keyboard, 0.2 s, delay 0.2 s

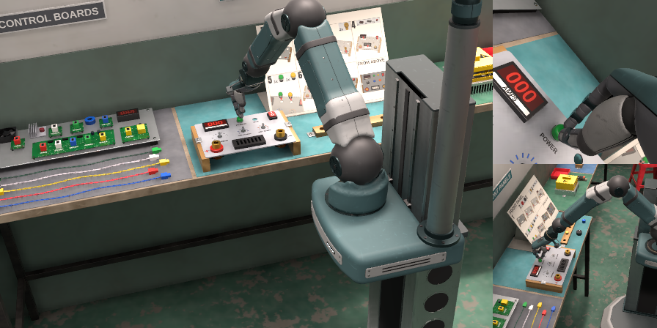R -85 1034 1811, 0 100 -1, -42 0 91, 0, tips 16 39 124, 17 54 125, 6 44 73. Base. Camera 1117, -4 56 83, 100 6 0

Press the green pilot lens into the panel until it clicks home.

> f4
